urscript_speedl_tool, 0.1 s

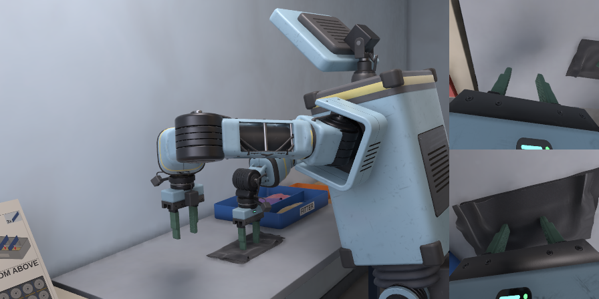R 57 518 1495, 0 100 -1, -61 0 -79, 64. L -124 390 1240, 0 100 0, 69 0 73, 51. Base. Camera 534, -1 14 99, 100 5 0

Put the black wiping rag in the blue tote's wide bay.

speedl(in_tool([-0.001, 0.001, 0.019, 0.00, 0.00, 0.00]), a=5) # right
rq_move(106) # right
speedl(in_tool([0.000, 0.000, 0.000, 0.00, 0.00, 0.00]), a=5) # left
rq_move(137) # left
set_base([0.000, 0.000, 0.00])
